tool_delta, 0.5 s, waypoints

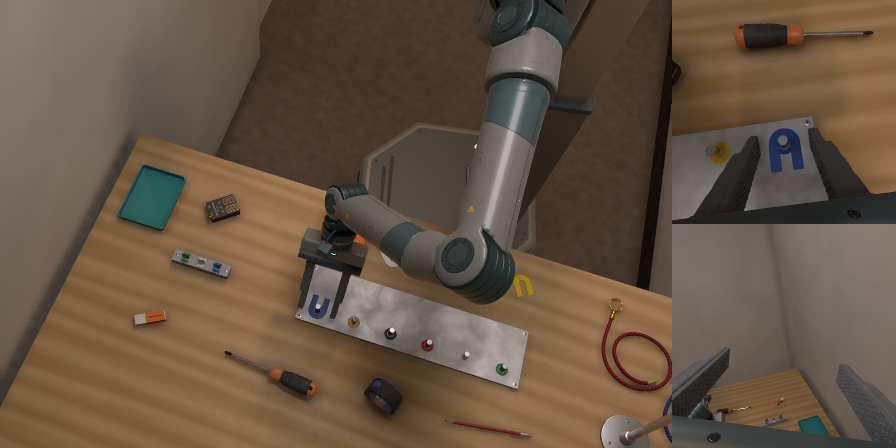R -32 971 1181, -46 7 -88, -83 31 46, 128. L 89 1492 559, -15 85 -50, -96 0 30, 58. Camera 1517, 7 89 45, 100 -8 0

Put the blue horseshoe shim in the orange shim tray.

R500500500500500500500 L507500490500500500442
